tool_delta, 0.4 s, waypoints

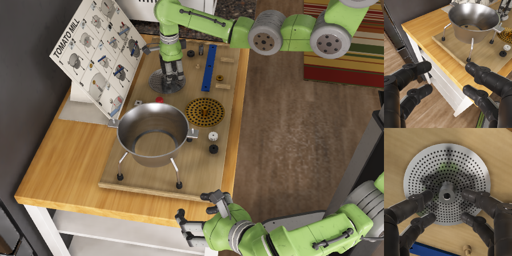R -68 966 1074, 0 100 0, -30 0 95, 37, tips 18 -27 147, 18 26 147, -18 26 147, -18 -26 147. L 12 781 438, -51 58 64, 78 1 63, 44, tips 18 30 146, 18 -30 146, -18 -30 146, -18 30 146. Base. Camera 1003, 0 76 65, 100 0 0

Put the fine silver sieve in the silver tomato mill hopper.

R500499512500500500501t500500500i500501500m500501500r500499500 L500500500500500500501t500501500i500500500m500500500r500500500 B500500500
